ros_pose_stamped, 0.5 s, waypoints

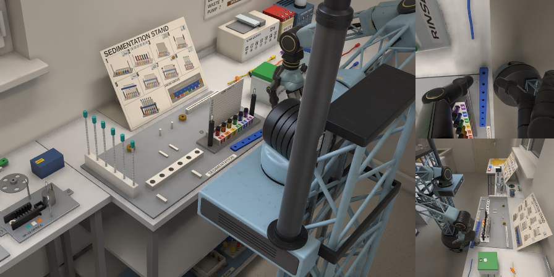R 392 -500 857, 0 1 -100, -99 13 0, 48, tips 0 -37 176, 30 123 159, 0 35 178, -30 121 160. Camera -419 969 1952, 49 -63 -60, -76 -65 6
pose: {position: {x: 0.3920, y: -0.4996, z: 0.8566}, orientation: {x: -0.660, y: 0.751, z: 0.004, w: 0.004}}
gripper: {position: 0.0485}
thumb: {thumb_x: 0.0000, thumb_y: -0.0373, thumb_z: 0.1757}
index: {index_x: 0.0303, index_y: 0.1229, index_z: 0.1586}
middle: {middle_x: 0.0000, middle_y: 0.0345, middle_z: 0.1779}
ring: {ring_x: -0.0303, ring_y: 0.1213, ring_z: 0.1600}

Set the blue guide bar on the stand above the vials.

pose: {position: {x: 0.3922, y: -0.5027, z: 0.8355}, orientation: {x: -0.663, y: 0.749, z: 0.002, w: 0.003}}
gripper: {position: 0.0482}
thumb: {thumb_x: 0.0000, thumb_y: -0.0376, thumb_z: 0.1756}
index: {index_x: 0.0303, index_y: 0.1254, index_z: 0.1562}
middle: {middle_x: 0.0000, middle_y: 0.0346, middle_z: 0.1778}
ring: {ring_x: -0.0303, ring_y: 0.1255, ring_z: 0.1559}
